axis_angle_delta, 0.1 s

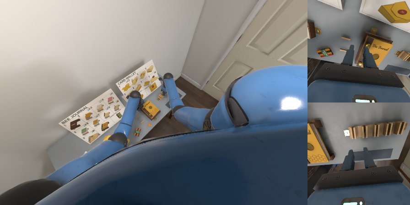R 549 -325 114, 0 0 -100, 48 -88 0, 30. L 487 -45 115, 1 -2 -100, 50 -87 2, 30. Base. Camera 90 -24 951, 43 -17 -89, -37 -93 0

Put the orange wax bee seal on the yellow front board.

right position: 0.0 0.0 0.0; rotation: 0.00 -0.70 -0.71 0.1
left position: -0.6 1.1 0.7; rotation: 0.00 0.00 1.00 16.5
base: 0.0 0.0 0.0
